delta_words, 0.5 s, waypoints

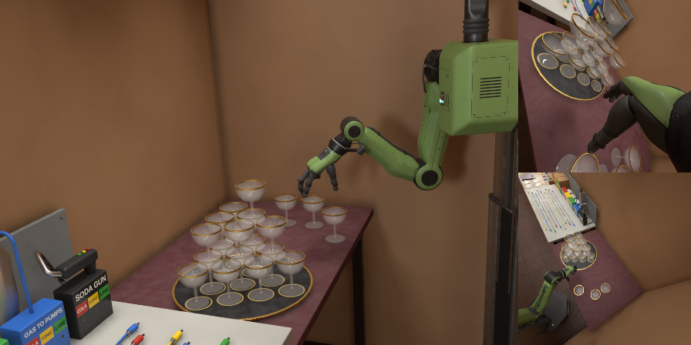R 152 553 1677, -6 97 23, -96 0 -27, 94, tips 15 -8 124, 24 101 126, 6 101 125, -10 40 66. Base. Camera 774, -2 28 96, 100 8 0

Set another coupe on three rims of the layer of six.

R right 55 down 86 away 105 tipaway 6 cw 9 tipleft 1t500500500i500500500m500500500r500500500 B500500500
